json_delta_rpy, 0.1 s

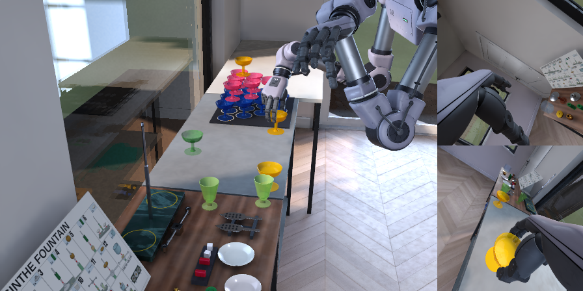R 401 -188 121, 0 0 -100, 50 87 0, 65, tips 15 8 124, 24 88 125, 5 88 125, -12 42 56, -28 39 51. L 387 465 476, 10 57 -81, -68 -56 -48, 96, tips 15 12 123, 26 -105 124, 5 -106 125, -16 -106 122, -40 -102 103. Base. Camera 555 1379 762, 3 -90 -44, -100 -3 -1

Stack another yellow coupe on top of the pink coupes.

{"right": {"position": {"x": 1.4, "y": -13.9, "z": 5.9}, "grip": 0.52}}
